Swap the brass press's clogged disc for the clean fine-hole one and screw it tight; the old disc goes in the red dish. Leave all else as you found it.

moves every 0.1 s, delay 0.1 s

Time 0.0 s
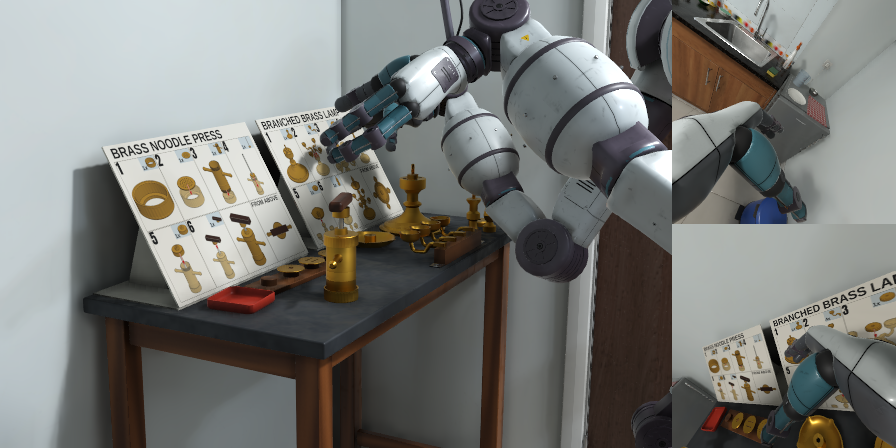C512 R514563741459550424413501549119t521486652i530630654m506630655e607612699 L503532556414546521510475596119t521514652i530370654m506370654e613563498

hold
R500497500e504500506 L500497500e497509508
R500490500e512498516 L500490500e492524522
R500481501500500501500e517492523 L500482500500500501500e489529534
R500474501e518485525 L501475501e487524540
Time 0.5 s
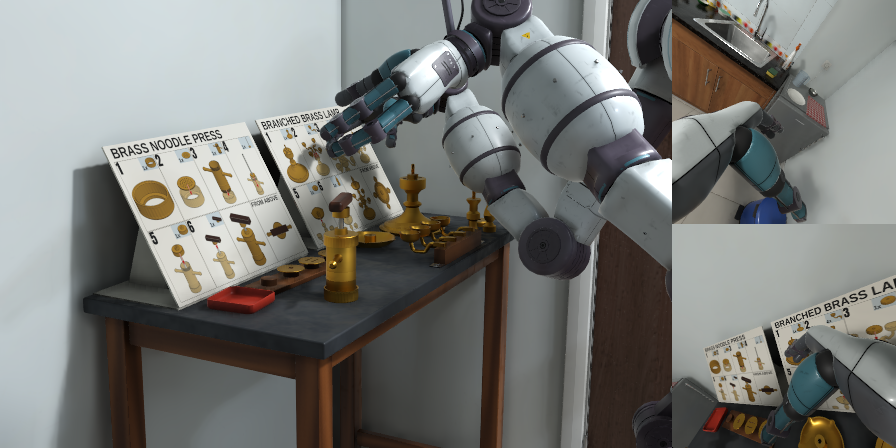C512 R514558741459550424412501548119t521486652i530630654m506630655e611611705 L503528556414546522511475596119t521514652i530370654m506370654e610570506

R500469501500500501500e517481525 L501470500500499501500e484517543
R500470500e515478521 L501471500e486509540
R500475500e515478515 L500476500e493502533
R500476500e515477512 L500477500e496498531
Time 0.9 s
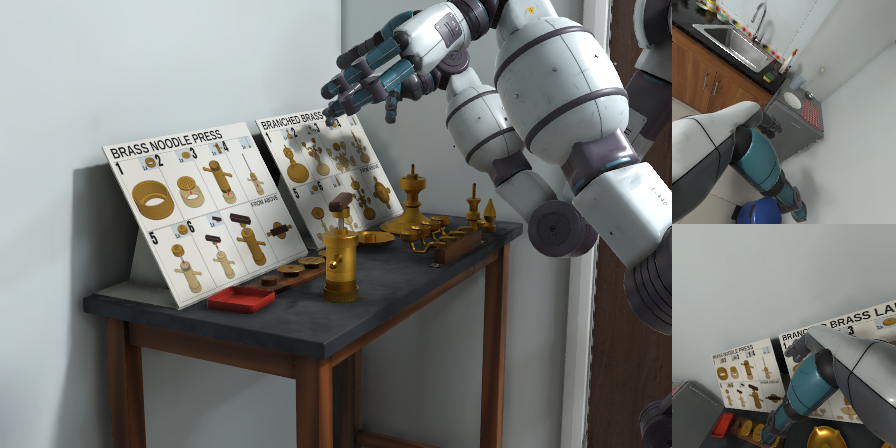C512 R514546741458550424412500548119t521486652i530630654m506630655e617602714 L503515556413545522511475596119t521514652i530370654m506370654e604574522

R501476500500500501500e515476510 L500478499500500501500e498496531
R501477501e515476510 L501478500e498495532
R501480500e516477510 L501480500e498495534
R500480500e517476512 L500480501500499500500e498495538
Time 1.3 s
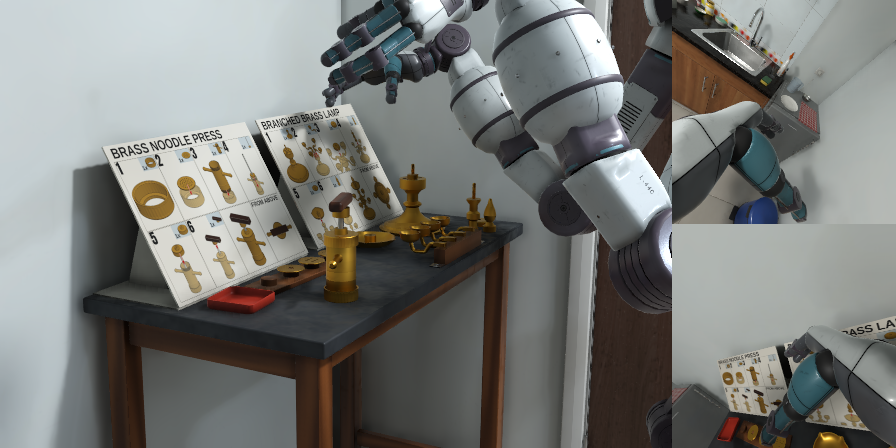C512 R514536741458550424412499548119t521486652i530630654m506630655e623592719 L504505556413544522512475596119t521514652i530370654m506370654e604572535

R500484501e520476513 L499484500e499496544
R500490500499500499500e523478513 L499490500500499499500e503498548
R501500500499501498500e525484513 L498499501499499498500e506502550
R501507500e519494511 L498506501499499498500e503507541
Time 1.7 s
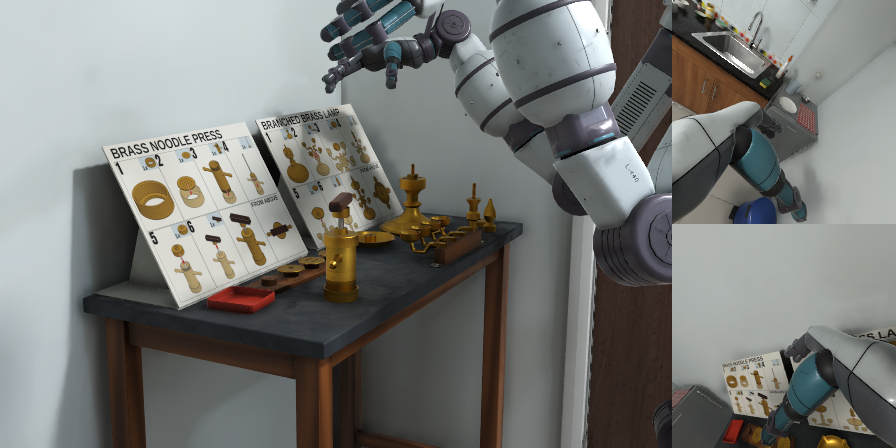C512 R514531741458550424412500548119t521486652i530630654m506630655e629584724 L503500556413545522511475596119t521514652i530370654m506370654e604571549

R500507501500500499500 L499507501e500507522
hold
hold
hold
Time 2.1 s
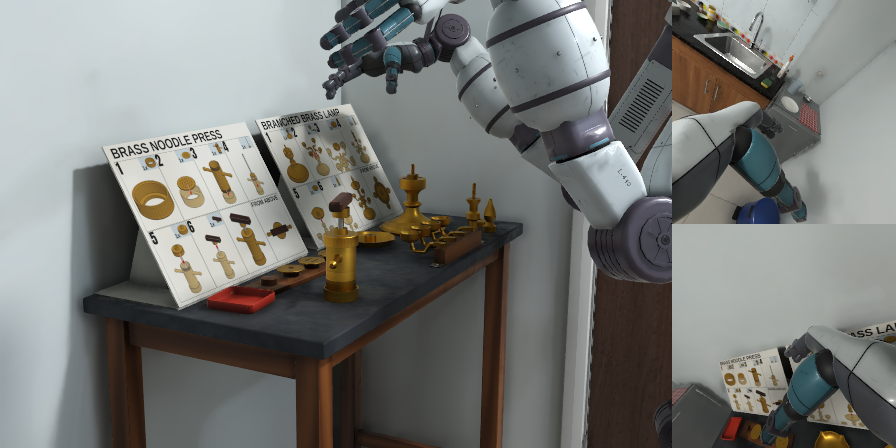C512 R514533741459550424412501548119t521486652i530630654m506630655e634582727 L503502556414546521510475596119t521514652i530370654m506370654e605573560

Lt500501500i500499500
Lt500507497i500492496m500496498
Lt499516492i500483491m500486492
Lt501524485i500473481m500482487
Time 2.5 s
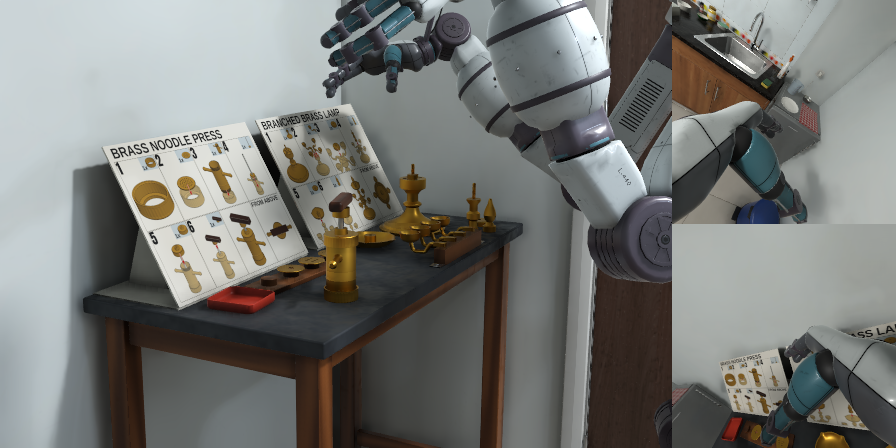C512 R514533741459550424412501548119t521486652i530630654m506630655e634583727 L503502556414546521510475596119t521521649i530365652m506364651e605573560

Lt502523482i500475479m500476481
Lt498513488
Lt499505494m500490491
Lt499502497
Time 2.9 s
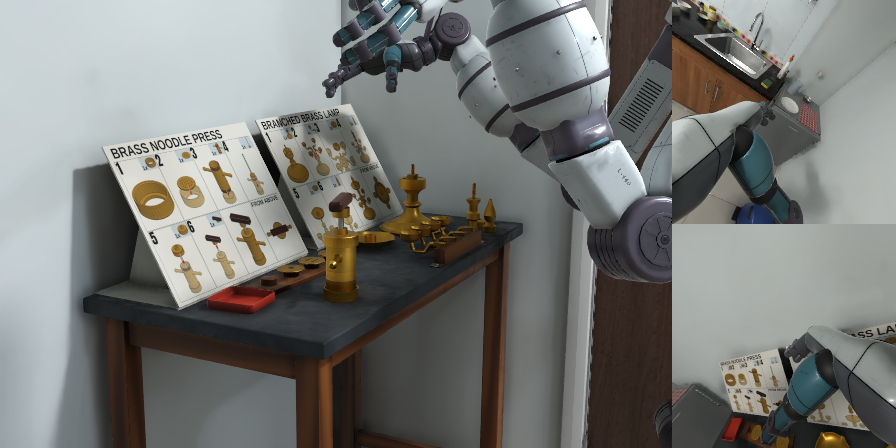C512 R514533741459550424412501548119t521486652i530630654m506630655e634583727 L503502556414546521510475596119t521543632i530341631m506341633e605573560

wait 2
Ri499500500m500497500
Ri497500500m500476497
Ri494500500m501442479
Ri493500499m502434450
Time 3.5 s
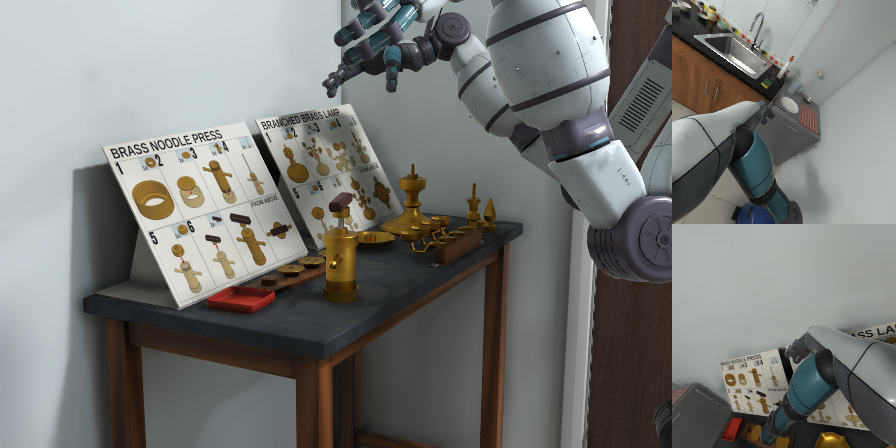C512 R514533741459550424412501548114t521486652i528629653m506612653e634582727 L503502556414546521510475596119t521544630i530340631m506340631e605573560

Rm502456447
Rm502485465
hold
Rm500500495
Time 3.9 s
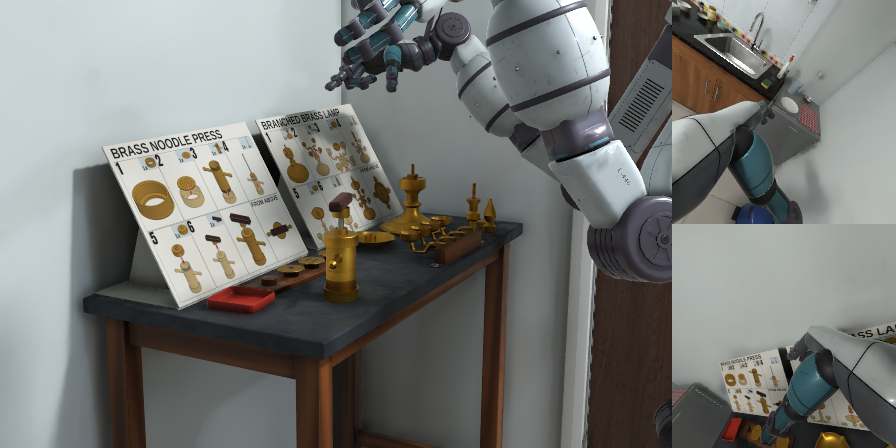C512 R514533741459550424412501548084t521486652i522626654m508555596e634582727 L503502556414546521510475596119t521544630i530340631m506340631e604573560

Ri500499500m500500498 Lt500499500i500501501m500501501
R498500496t500504501i500495500e502500503 L500502502499501500500t500496503i500504504m500504504
R495500491501500499500t500507501i500494500e503499507 L500504506497502500500t500493507i500508507m500507507
R489501481503500498500t500510501i500494499e503497515 L499509514494504499500t500490510i500510509m500510509
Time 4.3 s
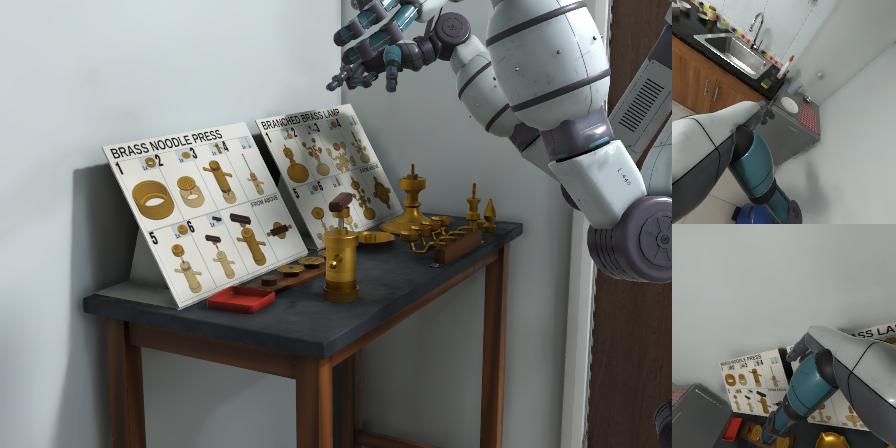C512 R513533740459550424412502548077t522489653i522618656m509555593e635582728 L503503557414547521511476597119t521542632i530343633m506342634e606573560

R482502470504500497500t500510500i500494498e502495522 L498514522491507499500i500505505m500505505
R477505460505500496500t500510500i500493499e499493521 L498520529488509498500t500496503i500504504m500505504
R476506454506500496500t500510500i500492500e494491518 L498522533486510498500i500503503m500504503
R477508451507500496500t500510500e488493504 L498522534485510499500t500499500i500503502m500503502
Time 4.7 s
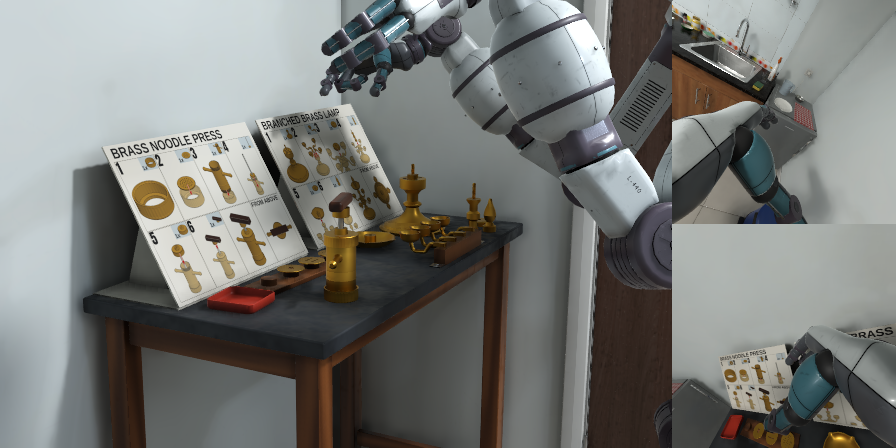C512 R505535727462557427412503548060t522502653i522610654m509555593e634579736 L503509567417552522520490597119t521533640i530351641m506351642e612576556

R479513450507500496500t500505500i500495500e485497489 L498525535485511498500t500498501
R482514448507500497500t500504500e488496495 L498523535486511498500
R485515449508500498500t500501500e491495499 L498522535486511499500t500501499i500503501m500501500
R489518454508500499500t500511500i500489500m500500498e493497495 L498523535485511499500t500505497i501500500m500500501
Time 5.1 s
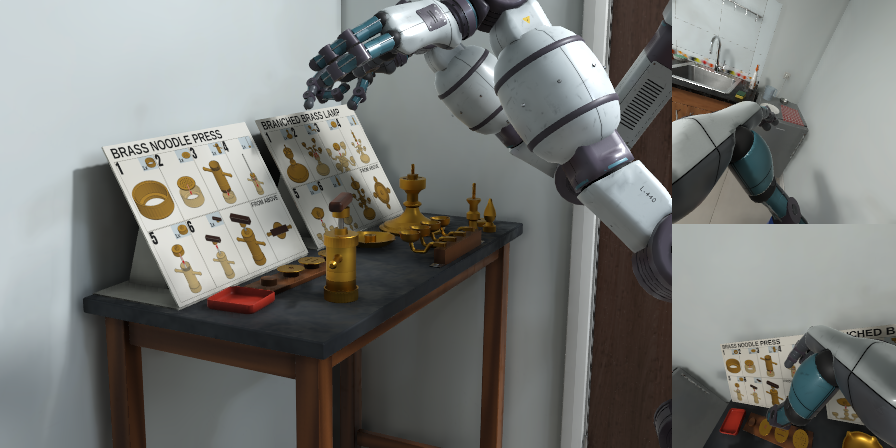C512 R497540706466567434413503548049t522510653i522604655m509555593e628577735 L502519581422559522534511593119t521531642i530354642m506353643e619577552

R491517458507500499500t500502500i500499500m500499500e493496500 L498524536485511498500t501500500i500499500
R494513467505500499500t500501500e495496505 L498523536486511498500t501494503i500502501m500502500
R497509480503500500500t500497500m500500501e497498502 L498523535486511498500t501485507i499509503m500505500
R499505491501500500500i499502500 L498523536486511498500t500480508i499513504m500507501
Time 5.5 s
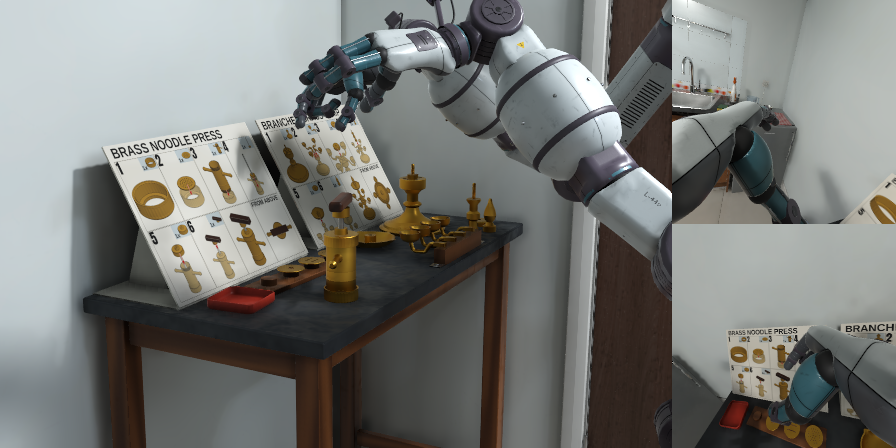C512 R494547690467573440413500549044t522514653i522602655m509554593e626576735 L501530596427565519548530582119t521529642i530356643m506354644e621577548

L498522536486511498500t500505498i500496499m500497500
L498523536486511498500t500511495i501491497e497496496
L497524535485511498500e495495495
L497523535485511498500e494496498
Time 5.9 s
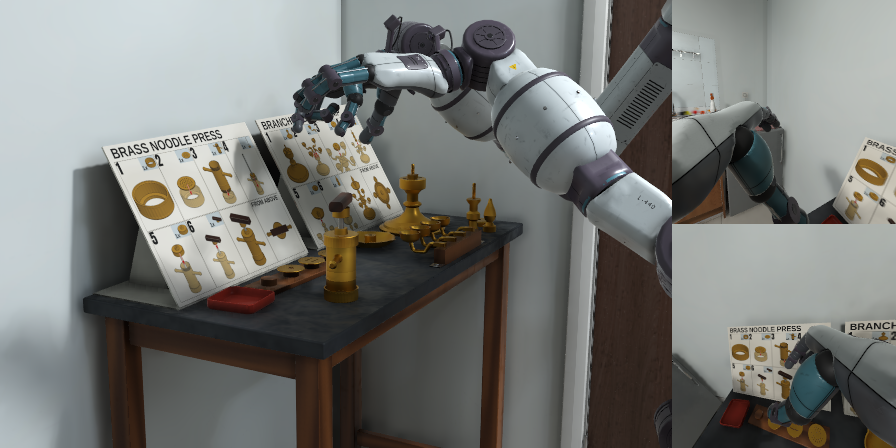C512 R493548689467573441413500549046t522513653i521603655m509554593e626576734 L501539610431570516559543568119t521527644i530356644m506354644e620576547

L498523536486511498500e493497501
L498523536486511498500e491497502
R500500500 L498524536486511498500e490497503
L498523536486511498500e489497505
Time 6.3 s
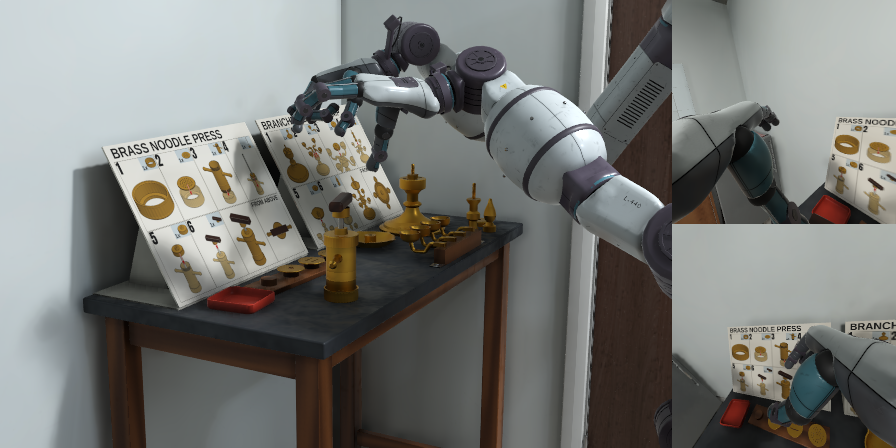C512 R493548689467573441413500549046t522513653i521603655m509554593e626576734 L500550626435575509570556544119t522531642i530354643m506353644e616574548

L498523536486511498500e488497507
L498523536486511498500e487496508
L498524536486511498500e487497510
L498523535486511498500e486496511
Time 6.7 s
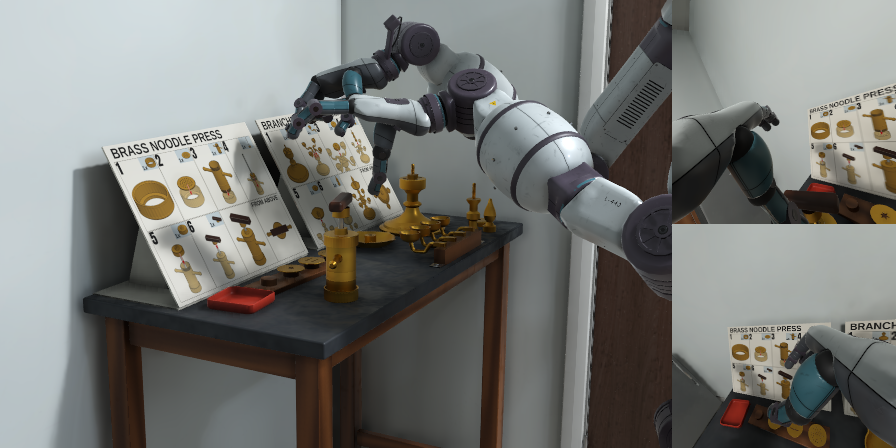C512 R493548689467573441413500549046t522513653i521603655m509554593e626576734 L500560641438578502577561520119t522531642i530354643m506353644e610573552

L499526535486510497500e487497512
L498525529488509498500e489498511
L499526523491507499500e495500508
L500524513495504499500e499502504
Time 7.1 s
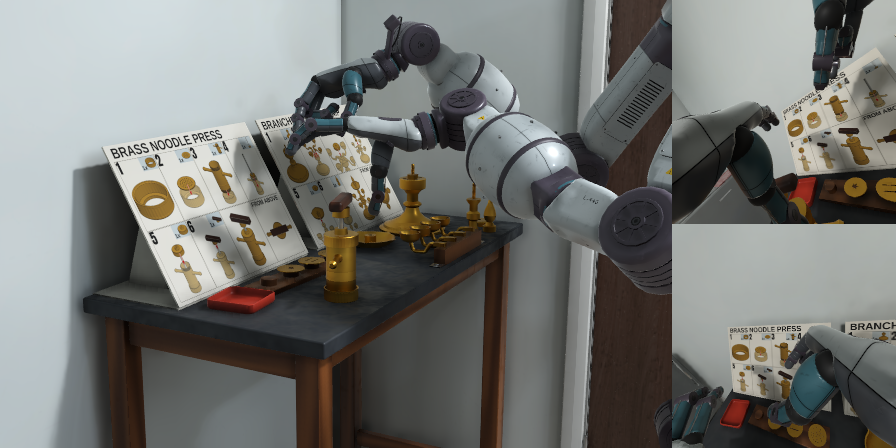C512 R493548689467573441413500549046t522513653i521603655m509554593e626576734 L499569653439579495579561500119t522531642i530354643m506353644e607572556

L500516506
L500509501500501499500
hold
hold
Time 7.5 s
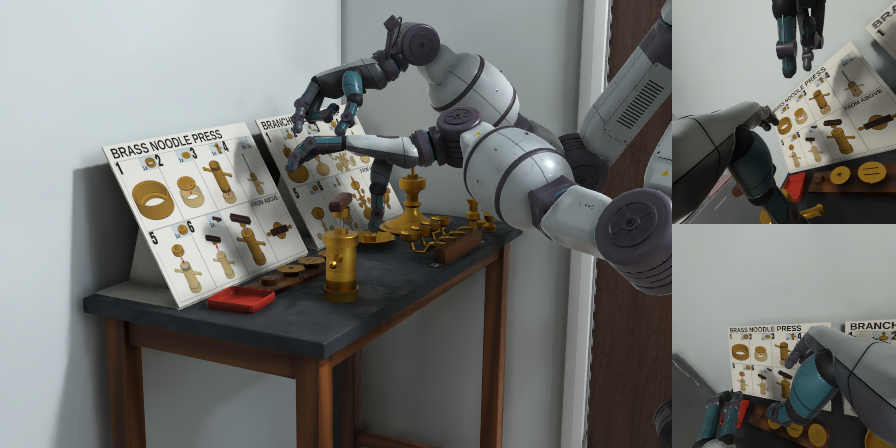C512 R493548689467573441413500549046t522513653i521603655m509554593e626576734 L499577657440580493580560494119t522531642i530354643m506353644e607573557

hold
L499511499499500502500
L496521498497500503500
L488525502495500500500
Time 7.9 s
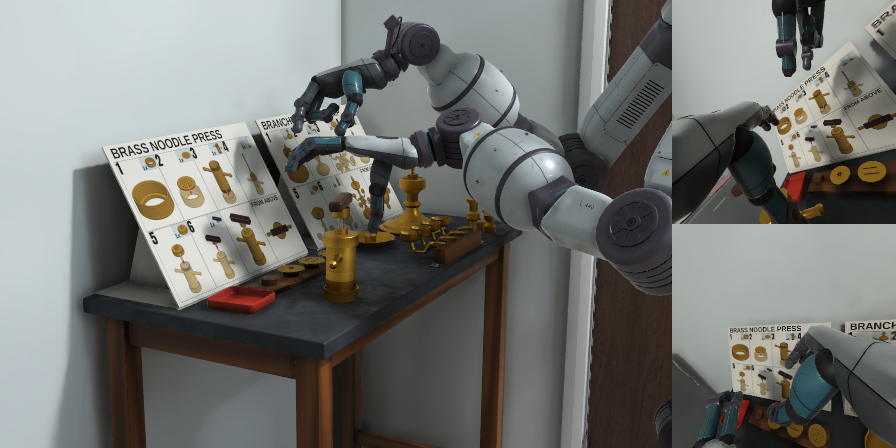C512 R493548689467573440413500549046t522513653i521603655m509554593e626576734 L499578657439579493579561493119t522531642i530354643m506353644e607573557

L478520508495500497500e486497516
L472514512495499494500e478493521
L470510511496499492500e476491522
L470505507498499492500e477490519
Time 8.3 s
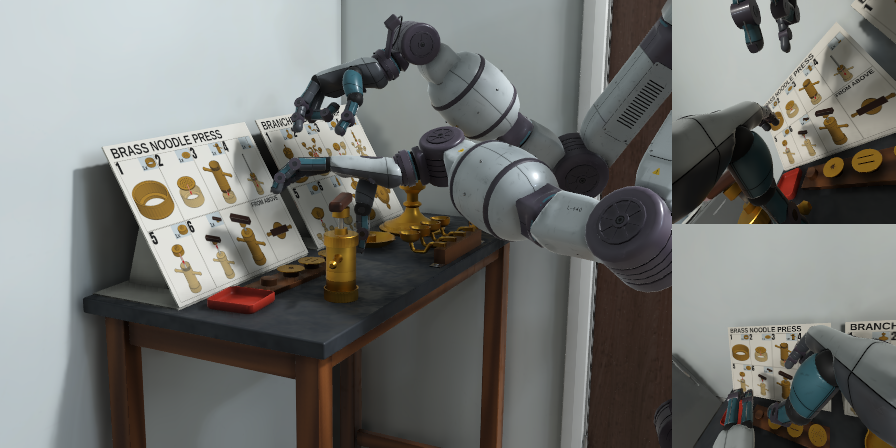C512 R493548689467573441413500549046t522513653i521603655m509554593e626576734 L490588659443581486582556489119t521531641i530354643m506353644e600572566

L471504502500500492500
L476504499501500493500
L482503497502500495500
L490501498501500497500
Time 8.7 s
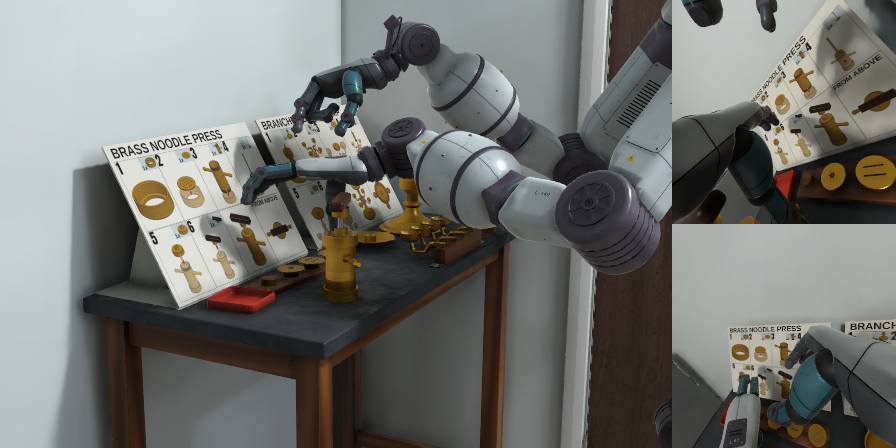C512 R493548689467573441413500549046t522513653i521603655m509554593e626576734 L480590661452586485587547489119t521531641i530354643m506353644e595569570

hold
hold
L501500499
hold
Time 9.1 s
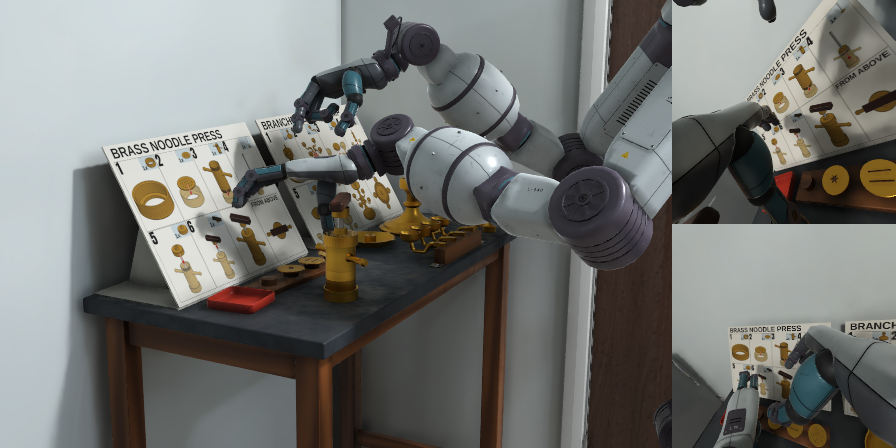C512 R493548689467573440413500549046t522513653i521603655m509554593e626576734 L478590660454588485589545489119t522531641i530354643m506353644e593568571

hold
L488502493502499497500
L476504484505499493500
L470505471509499491500e490487486
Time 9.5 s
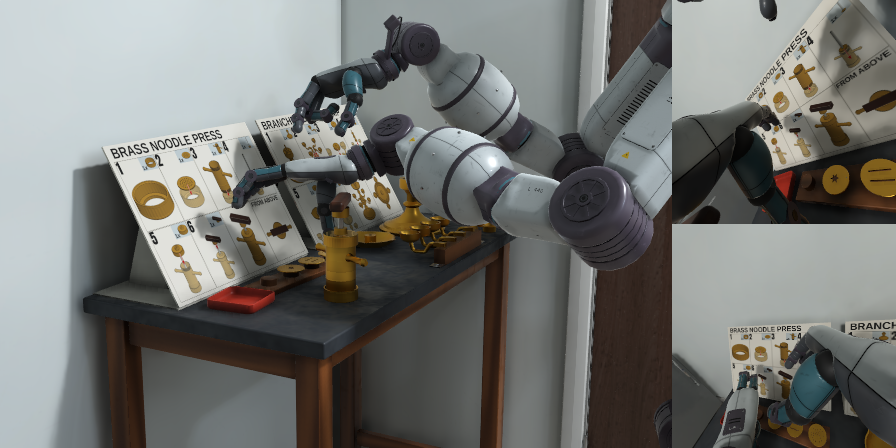C512 R493548689467573440413500549046t522513653i521603655m509554593e626576734 L476590659455588486589544490119t522531641i530354643m506353644e593568571

L474504459512499492500t499500500e497489474
L486502448515499496500e511495460
L501499443516499501500e526501450
L519496445516499506500e542507445
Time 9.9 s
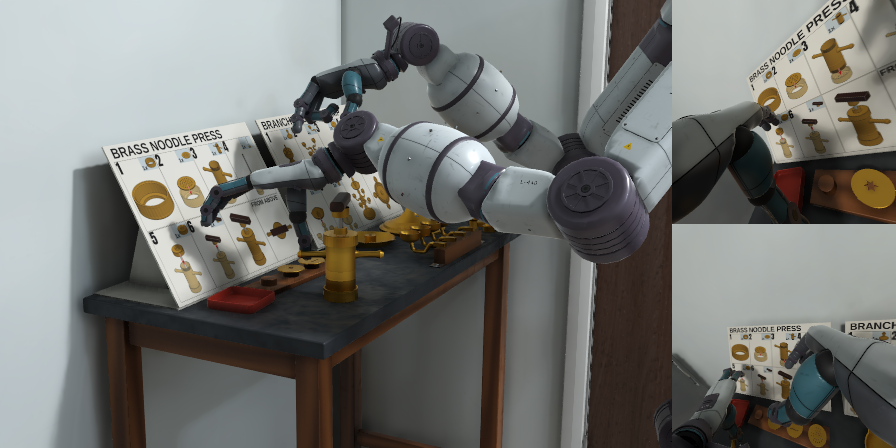C512 R493548689467573440413500549046t522513653i521603655m509554593e626576734 L466592645465594499594535498119t522531641i530354643m506353644e592564561

L534493454514499510500e553512448
L547493469509499514500e561517459
L554492485504499516500t498500500e563521473
L556491505498499516500t498500500e557524493
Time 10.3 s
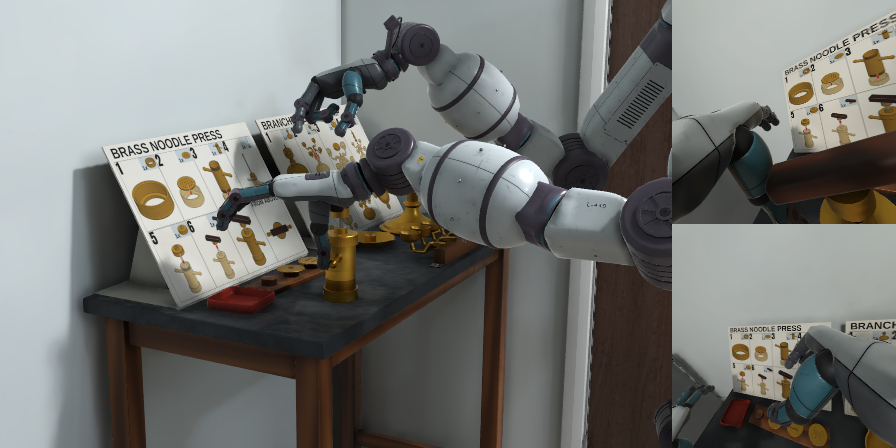C512 R493548689467573440413500549046t522513653i521603655m509554593e626576734 L478590626454587516589546507119t522531642i530354643m506353644e612568541

L553492522494499515500e547526510
L543493539490499512500e528525526
L530496549486498508500e509522538
L511499557484498504500t501501499e487517549
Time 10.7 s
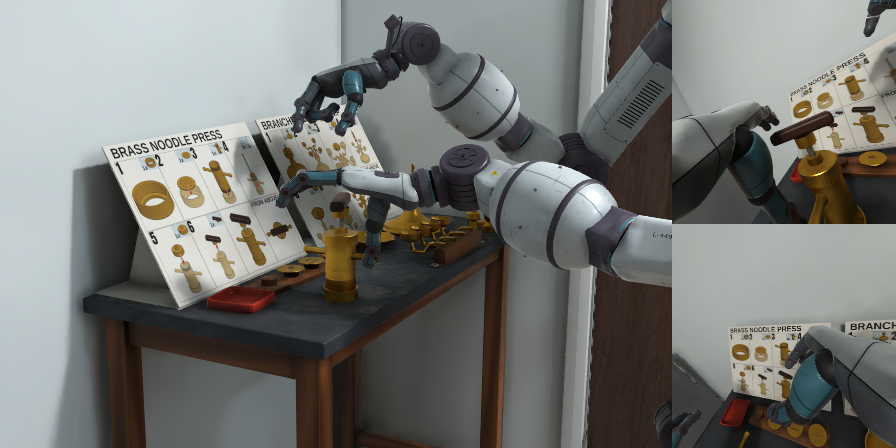C512 R494548689467573440413500549046t522513653i521603655m509554593e626576734 L500585635435576508576565503119t520530642i530354643m506353644e631580547

L494501558484498499500e471511555
L476505552486499493500t502501500e458502556
L463506542489499489500t502501500e451494552
L451506525493499486500t503501500e449485543
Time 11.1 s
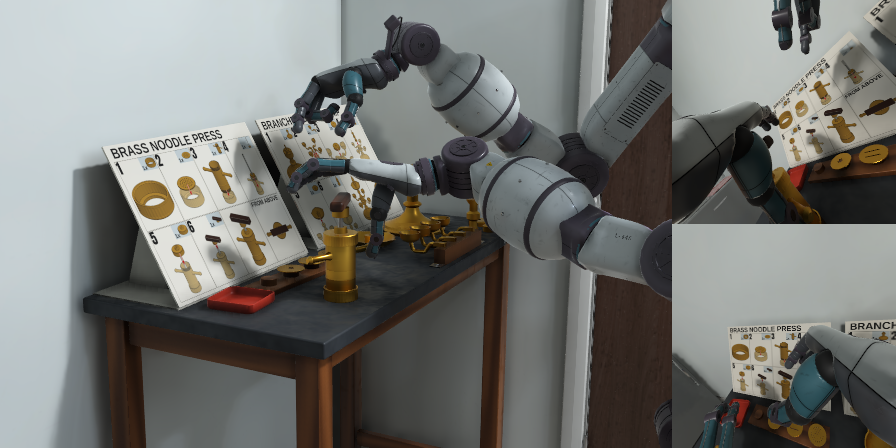C512 R493548689467573441413500549046t522513653i521603655m509554593e626576734 L495587656438578490579561491119t520531642i530354643m506353644e615581569

L447509510497499484500e452481532
L446507490503499484500e459478515
L452508473509499485500e470480500
L463505456513498489500e486486480
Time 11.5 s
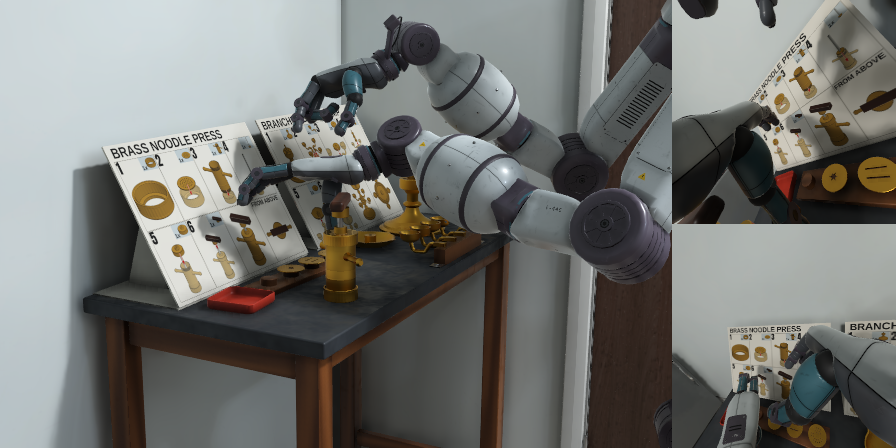C512 R493548689467573441413500549046t522513653i521603655m509554593e626576734 L474591658457589486590542491119t523532641i530354643m506353644e598573578

L477503446516499494500e501493466
L496500441517499499500t499499500e520502453
L512496442517499504500t498499500e536508448
L531495450514499509500t497499500e552515450
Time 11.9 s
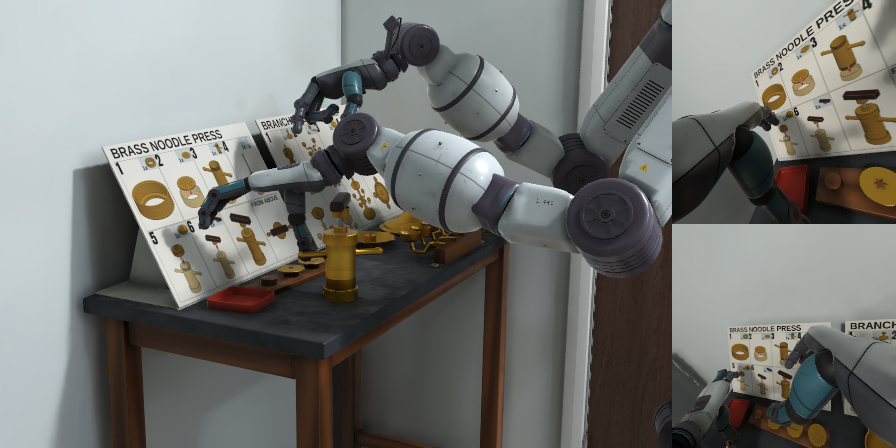C512 R493548689467573440413500549046t522513653i521603655m509554593e626576734 L467592638464593505593536501119t524531642i530354643m506353644e604573562

L544493462511499513500e564519458
L553491480506499516500t498500500e569522474
L556490497501499517500e568524492
L554492517495498515500e559525513
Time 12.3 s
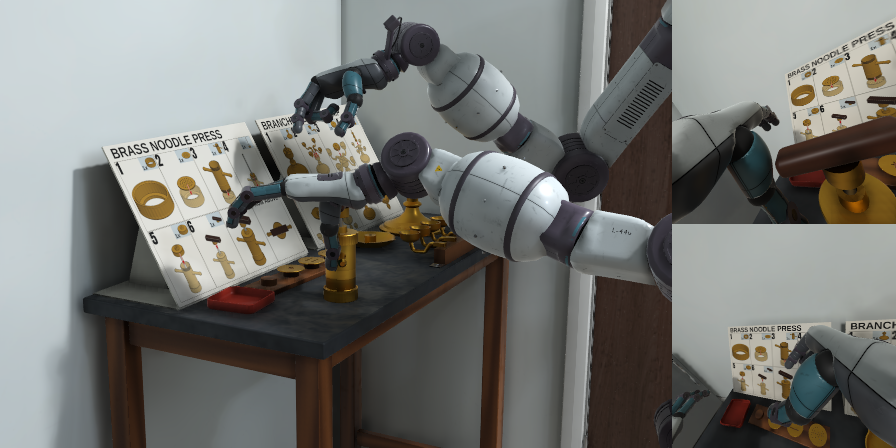C512 R493548689467573440413500548046t522513653i521603655m509554593e626576734 L485588625448584517585552508119t521530642i530354643m506353644e630581550

L548494532491498513500e546524528
L533494546487499510500t500502499e524520539
L519499554485499505500e503515546
L499500556484498500500e479508550
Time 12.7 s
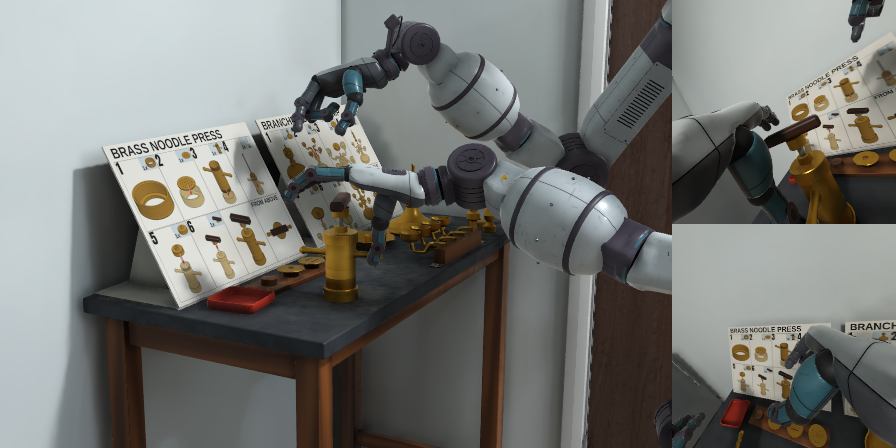C512 R494548689467573440413500549046t522513653i521603655m509554593e626576734 L501585639434575505575566501119t520530642i530354643m506353644e641590565

L482502553485498495500e461500551
L465506544488498490500t502501500e449492548
L454508532492499486500e441484540
L447508513497499484500t502500500e434474517
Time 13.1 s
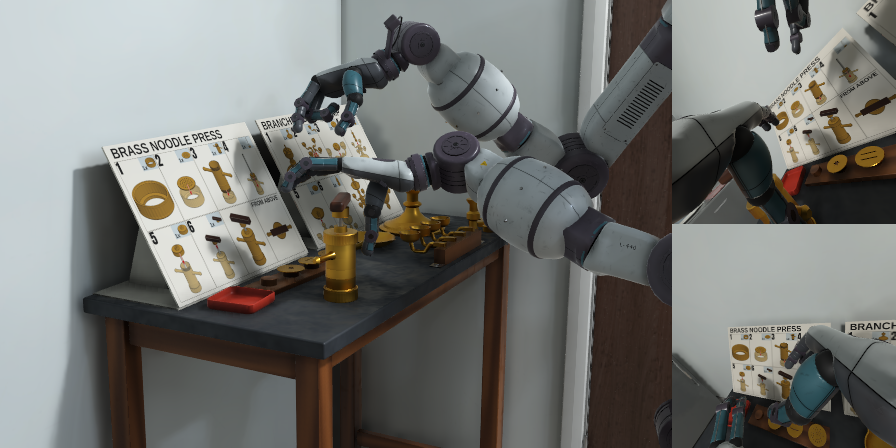C512 R493548689467573441413500549046t522513653i521603655m509554593e626576734 L492587658441580487581558490119t520532641i530354643m506353644e621587584

L446509496501499484500e435467498
L450507475507499486500t501499500e451471486
L458506461512499488500e471480480
L474505448515499492500e493491468
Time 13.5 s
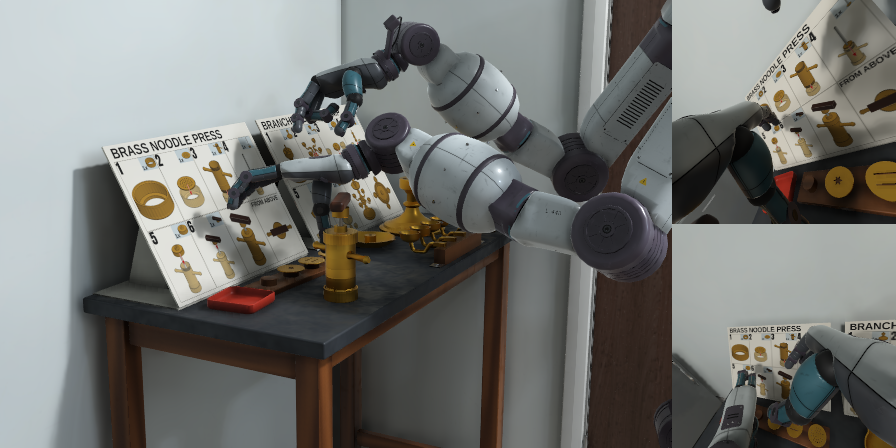C512 R493548689467573441413500549046t522513653i521603655m509554593e626576734 L471591655460591489592540493119t522531641i530354643m506353644e601575582

L490500442517499497500
L509496442517499503500
L526496447516499508500
L541494459512499512500
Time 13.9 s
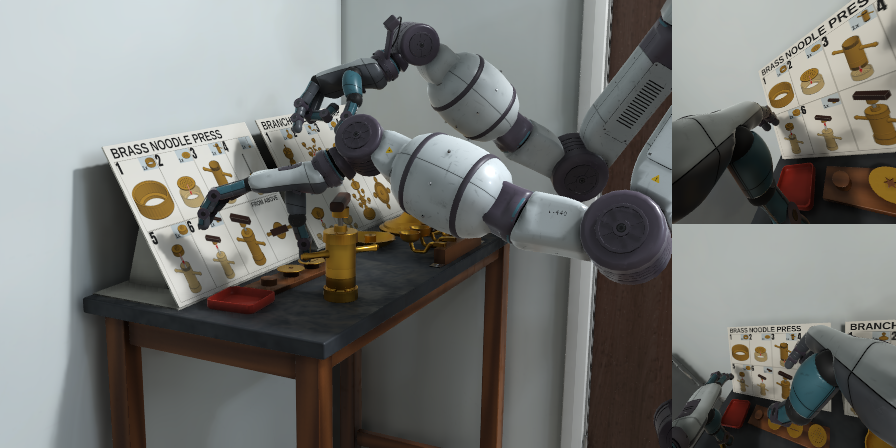C512 R493548689467573440413500549046t522513653i521603655m509554593e626576734 L469591634462592509593537503119t522531641i530354643m506353644e611578564

L551491473507499515500t499500500
L556490493502499516500e569522489
L556492511497499516500e565522507
L549493529492499514500
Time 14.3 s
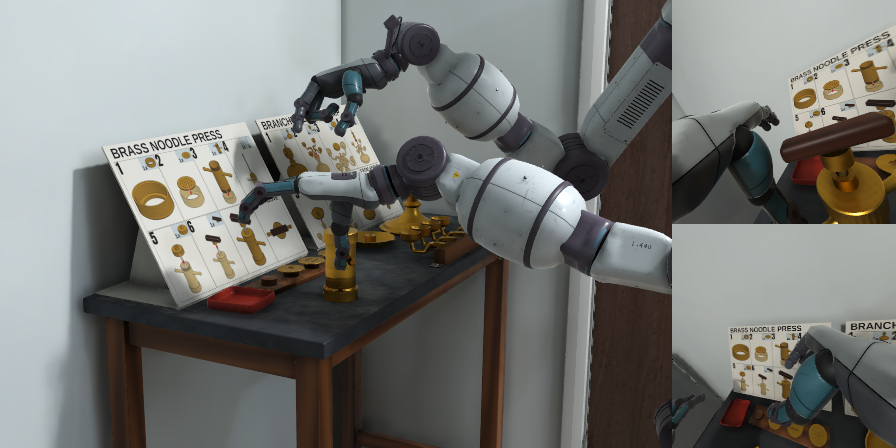C512 R493548689467573440413500549046t522513653i521603655m509554593e626576734 L489587626444581516583555508119t522530642i530354643m506353644e638587559

L539495543488499511500
L522497553485498506500e510513544
L505499557484498501500e483505540
L486502554485499496500e454495531
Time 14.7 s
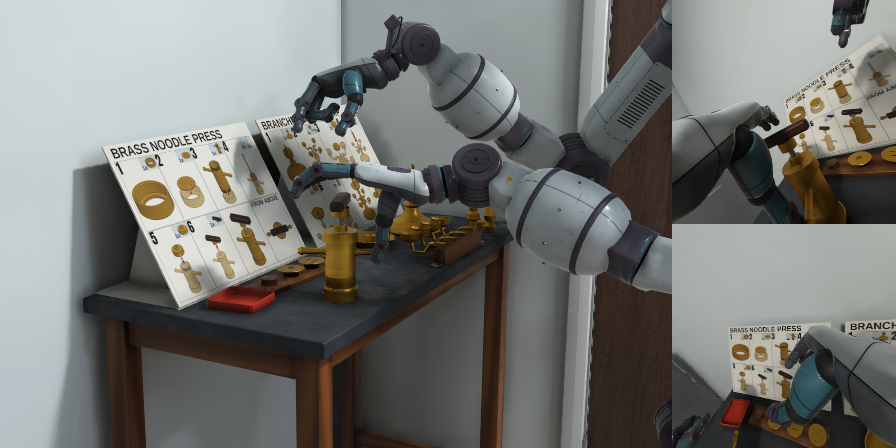C512 R494548689467573441413500549046t522513653i521603655m509554593e626576734 L502584643434575501575566499119t520530642i530354643m506353644e644592575

L471505548487499492500t501501500e430484518
L460507533491499488500e425477512
L456507519495499487500t502501500e431473509
L459505507498499488500e443473503
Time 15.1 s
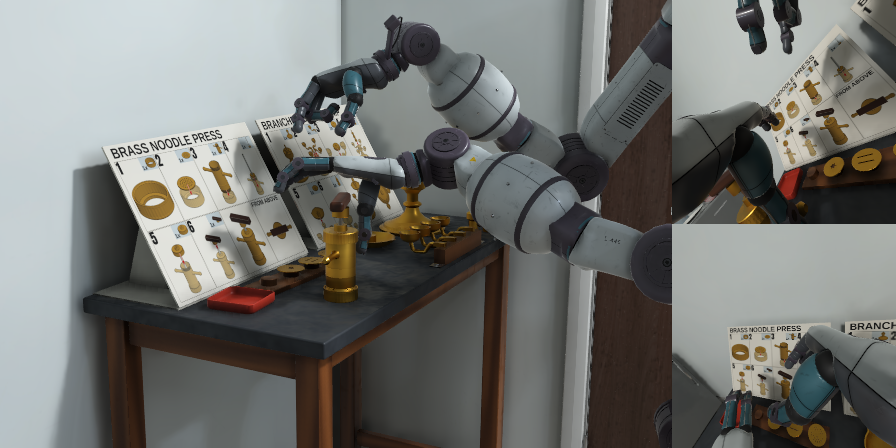C512 R493548689467573441413500549046t522513653i521603655m509554593e626576734 L489587660443581486582556489119t521531642i530354643m506353644e615584582

L466504498501499490500e460478502
L481502496502500493500
L493500499
Lt500499500
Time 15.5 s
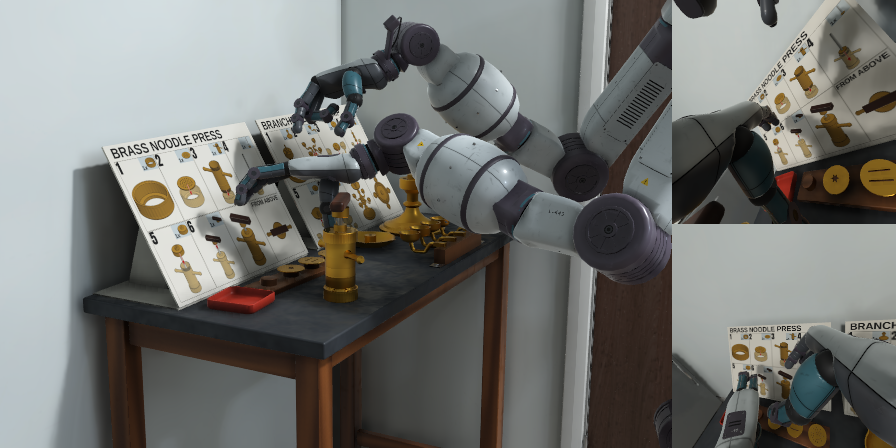C512 R493548689467573441413500549046t522513653i521603655m509554593e626576734 L478589660454588485589545490119t522532642i530354643m506353644e605578583

hold
L501499500t500498500i500501501m500503501
L505498501500500502500t499500500i500505504m500506504
L510496502499500503500i500506505m500507505
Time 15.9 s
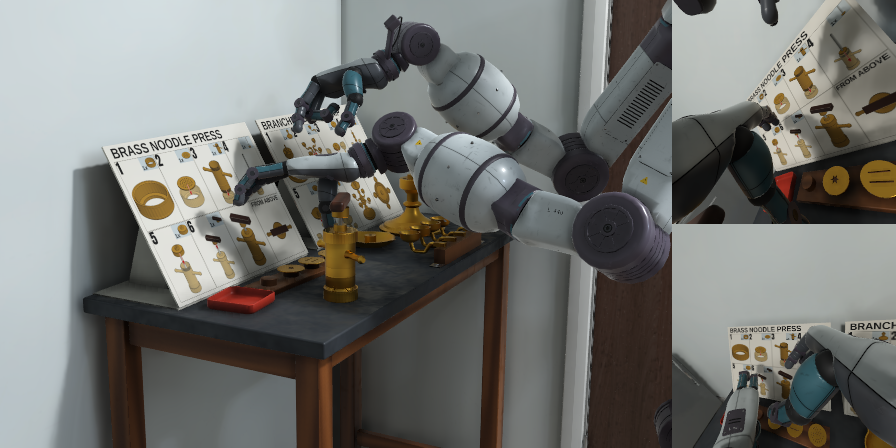C512 R493548689467573440413500549046t522513653i521603655m509554593e626576734 L478589660454587485589545490119t523530642i530354643m506354644e605578583

L521494503499501505500i500508506m500508506
L531494501500501507500i500507504
L538496495501501507500i500508504m500505503e529513480
L539496488503501505500i500508504m500506503e531511474
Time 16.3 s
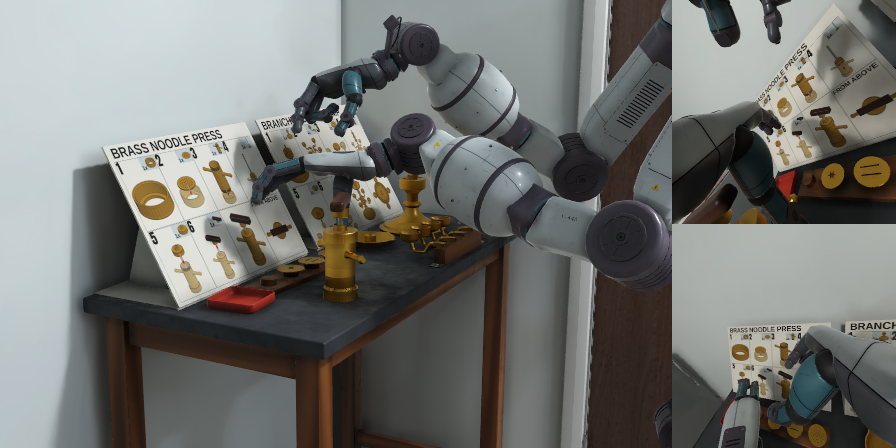C512 R493548689467573440413500549046t522513653i521603655m509554593e626576734 L488586661447583486585552489119t522531641i530364650m506363651e614583578

L536498480506501502500i500505503m500509503e531508470
L530499474508501498500i500505502m500506502e529505467
L521503470509501493500i500506502m500506501e520500468
L511504469508501488500i500506501m500507500e508495471
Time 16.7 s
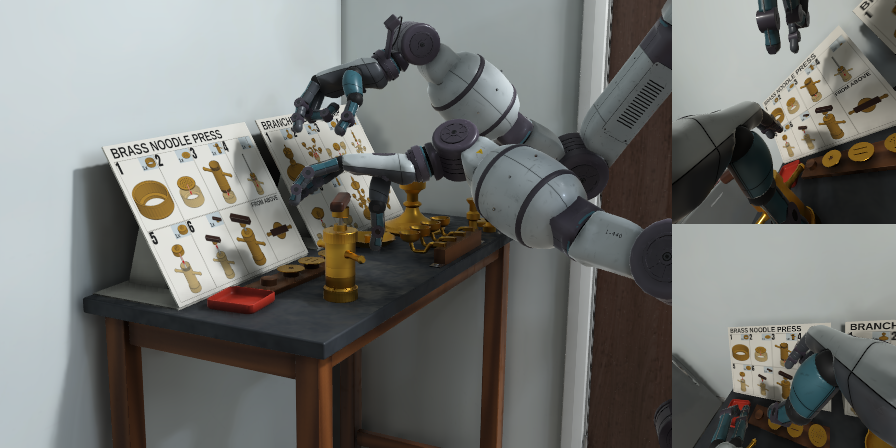C512 R493548689467573440413500549046t522513653i521603655m509554593e626576734 L502586652446584494584554492119t521531641i530371654m506372654e626585565

L502506474506501484500i500507500m500510500e494490478
L498507481504501482500i500506500m500505500e484489487
L495508490502500481500i500507500m500505500e476489497
L494508496500500480500i500506500m500507500e472490506
